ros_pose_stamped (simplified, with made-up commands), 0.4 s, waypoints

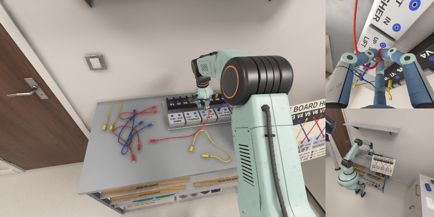R 563 -85 952, -11 -24 -97, 99 4 -12, 8, tips 0 -11 146, 9 5 146, -12 7 146. Base. Camera 52 202 1523, 67 -7 -74, -10 -99 0
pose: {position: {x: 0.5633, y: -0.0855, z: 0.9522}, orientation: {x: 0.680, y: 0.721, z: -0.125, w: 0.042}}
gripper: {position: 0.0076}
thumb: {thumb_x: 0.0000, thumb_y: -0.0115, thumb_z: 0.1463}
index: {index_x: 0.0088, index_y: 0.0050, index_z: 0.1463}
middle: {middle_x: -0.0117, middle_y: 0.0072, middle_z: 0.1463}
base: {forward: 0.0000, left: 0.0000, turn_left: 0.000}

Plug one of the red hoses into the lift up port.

pose: {position: {x: 0.5633, y: -0.0863, z: 0.9475}, orientation: {x: 0.686, y: 0.717, z: -0.119, w: 0.042}}
gripper: {position: 0.0000}
thumb: {thumb_x: 0.0000, thumb_y: -0.0007, thumb_z: 0.1406}
index: {index_x: -0.0040, index_y: -0.0019, index_z: 0.1384}
middle: {middle_x: 0.0014, middle_y: -0.0025, middle_z: 0.1383}
base: {forward: 0.0000, left: 0.0001, turn_left: 0.000}
